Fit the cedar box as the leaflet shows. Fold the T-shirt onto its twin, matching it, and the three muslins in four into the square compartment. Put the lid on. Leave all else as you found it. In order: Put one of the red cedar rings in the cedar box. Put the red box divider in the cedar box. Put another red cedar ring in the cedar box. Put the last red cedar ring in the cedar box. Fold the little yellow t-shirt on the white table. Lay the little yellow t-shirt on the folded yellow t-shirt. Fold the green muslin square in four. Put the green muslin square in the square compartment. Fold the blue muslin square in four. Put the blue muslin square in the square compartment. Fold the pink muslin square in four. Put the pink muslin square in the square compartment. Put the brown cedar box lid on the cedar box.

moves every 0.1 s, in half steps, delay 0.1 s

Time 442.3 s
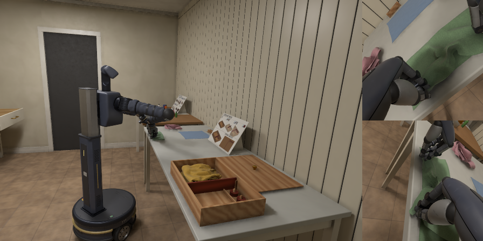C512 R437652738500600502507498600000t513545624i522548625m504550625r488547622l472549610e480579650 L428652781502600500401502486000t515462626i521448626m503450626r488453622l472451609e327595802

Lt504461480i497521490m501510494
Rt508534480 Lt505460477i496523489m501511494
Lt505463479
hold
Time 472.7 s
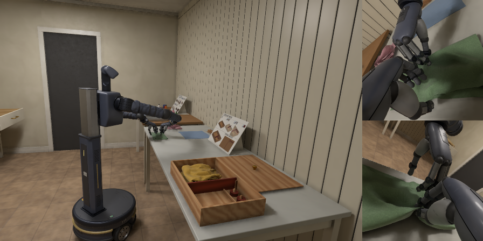C512 R460649767473596505405472517000t516543625i523554627m505550626r487547622l472549609e471587695 L439648762512599508418515445044t514483624i522423626m504425625r488425621l472423610e345606789

R503506499501500509500 L501498503497504507500i499500500
R503504499501500509500 L501498503497504507500t500499500
R502504501501500507500 L500498500495504507500
R502506501501500507500 L499498502495502507500
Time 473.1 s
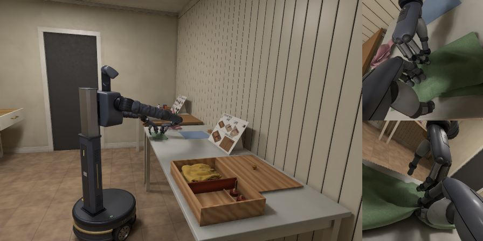C512 R460650767465594506408465516000t516543625i523554627m505549626r487547622l472549609e469590698 L439647762506600504416508447045t515483625i521423626m504424625r488423622l472421610e345604789

R502506501501500509500 L499500502496502505500
R502504501501500507500 L500500500497502503500
R502502501 L500502500498502504500
L500504500
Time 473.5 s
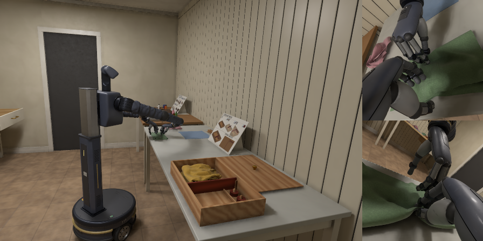C512 R461651767460591507410460516000t516543625i523554627m505549626r487547622l472549609e467592700 L439647762503600502415503448045t515483624i521423626m504424625r488423622l472421610e346604790

L500510500
L500514500
L500514500
L500514500
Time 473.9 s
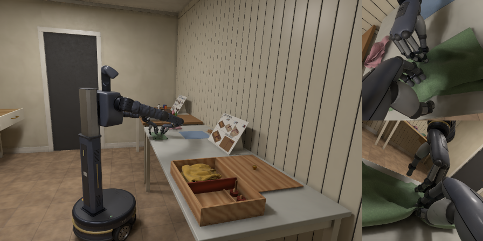C512 R461651767460592507410460516000t516543625i523554627m505549626r487547622l472549609e467592700 L439650762502600502414502448045t515483624i521423626m504424625r488423622l472421610e346605789

L500512500
L500510500
L500508500
hold
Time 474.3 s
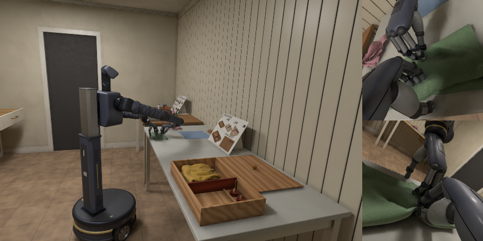C512 R461651767460592507410460516000t516543625i523554627m505549626r487547622l472549609e467592700 L439652762502600502414503448045t515483624i521423626m504424625r488423622l472421610e345606789

hold
L502502501t500495500i500506500m500505500r500505500l500504500
L505502504499500502500
L507502505498500504500i500506500m500505500r500505500
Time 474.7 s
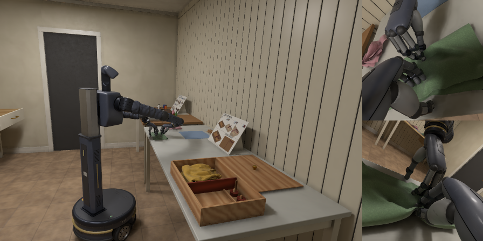C512 R461651767460592507410460516000t516543625i523554627m505549626r487547622l472549609e467592700 L439652762502600502414503448041t515481624i521425626m504426625r488426622l472423610e345606788

L505502504t500496500i500507500m500505500r500505500l500504500
L505502504497500503500t500496500i500506500m500505500r500505500l500504500
L505504504t500496500i500507500m500505500r500505500l500504500
L506504502498500504500t500496500i500507499m500505500r500505500l500505500
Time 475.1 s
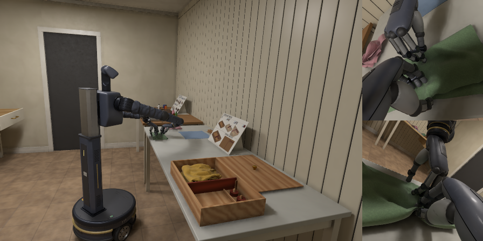C512 R461651767460592507410460516000t516543625i523554627m505549626r487547622l472549609e467592700 L440652763500600500414500448029t515476624i521432626m504432625r488432622l472428610e347605788

L506504502t500496500i500507499m500505500r500505500l500505500
L505504504t500496500i500507500m500505500r500505500l500506500e506492500
L505504504t500495500m500505500r500505500l501506500
L503504503t500495500i500506500m500505500r500505500l501506500
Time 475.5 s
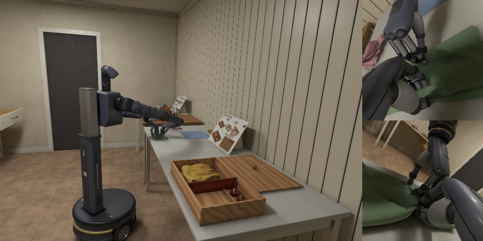C512 R461651767460592507410460516000t516543625i523554627m505549626r487547622l472549609e467591700 L442652764499600500414499448018t515472624i521439626m504438625r488438622l472434610e348604788

L503504503499500502500t500495500i500507500m500505500r500505500l500506500
L505504504t500495500i500507500m500505500r500505500l500506500
L506504502499500502500t500494500i500508499m500505500r500505500l500506500
Lt500494500i500508498m500505500r500505500l500506500
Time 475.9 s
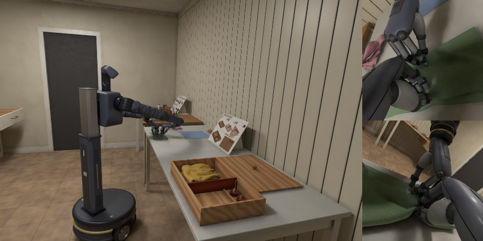C512 R461651767460592507410460516000t516543625i523554627m505549626r487547622l472549609e467591700 L443652765499600499414498448005t515466625i521447626m504445626r488445622l472443610e349603788

L501504503499500502500t500494500m500506500r500505500l500506499
Lt500492499m500506499r500505500l500506499
Lt500494498i500503499m500502499r500505500
Lt501480493i499510496m500506497
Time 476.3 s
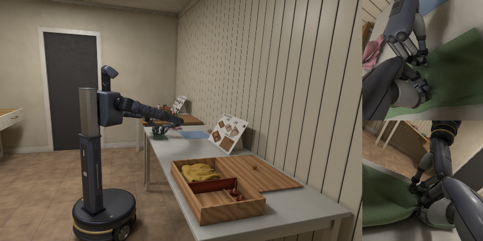C512 R461651767460592507410460516000t516543625i523554627m505549626r487547622l472549609e467591700 L443652765498600499414498448001t515465626i521450626m504449626r488451622l472450609e349603788

Lt503467485i498518492m501509495
Lt505459478i497523488m501512493
Lm501511494
hold
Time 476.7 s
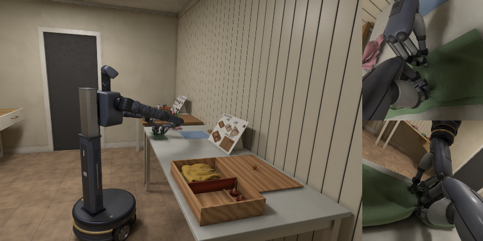C512 R461651767460592507410460516000t516543625i523554627m505549626r487547622l472549609e467591700 L443652765498600499414498448000t515461624i521449626m503451625r488453622l472451609e349603788

Lt505464480
hold
Lt505470483i497521489
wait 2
L499500502t505472484i497521490m503510495r500499500l500500501
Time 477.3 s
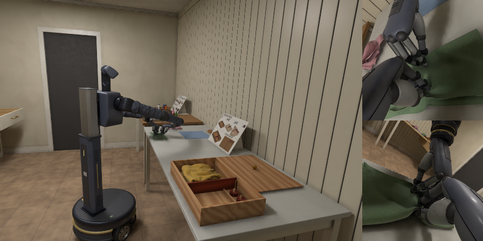C512 R461651767460592507410460516000t516543625i523554627m505549626r487547622l472549609e467591700 L443652765498600499414498448000t514453622i522451625m502449626r488453622l472451609e349603788

L499494502t504486492i499507497m502501497r499491501l498492502
L500490500t501512501i500487501m501487500r498476503l498482502
L500486500t501526502i500477500m501477500r499475501l500475500
L500486500t500533504i499479500m501480500r501479498
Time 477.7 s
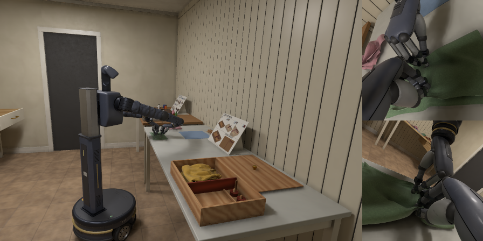C512 R461651767460592507410460516000t516543625i523554627m505549626r487547622l472549609e467591700 L443650765498600499414497448009t516462623i522439626m503437626r486433624l470434611e350603788

L500488500t500523502i499484499m501485500r501489498
R498500499 L496492498502500496500t499510500r501495499l501493499
R494500498 L493496497505500493500m500497500
R490500498 L485498494505500493500
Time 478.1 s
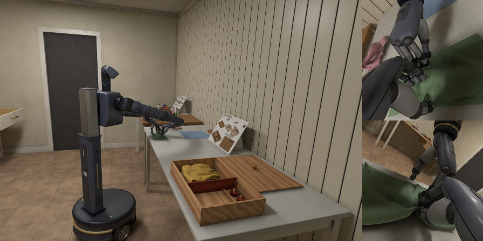C512 R460651767460592507410460516000t516543625i523554627m505549626r487547622l472549609e467591699 L443648765500600500414501448046t515484624i521424625m504422626r488422622l472421610e348603789

R486500497499500497500 L481498494503500493500i500499500
R483502495500500496500 L475498492503500493500
R481500494500500496500 L470496490505500493500
R476500495500500496500 L466496488506500492500
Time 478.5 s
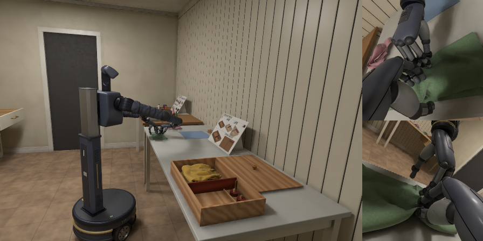C512 R457651766463593507409462516000t516543625i523554627m505549626r487547622l472549609e469591695 L437647763506600504415507448047t515484624i521423625m504423625r488422622l472420609e343605790

R474502494500500496500 L464496487506502490500e471506512
R475502492500500496500e513490479 L464496487506500490500e471504512
R475500492498500495500 L464494487506500490500
R475500492 L466496488506500492500
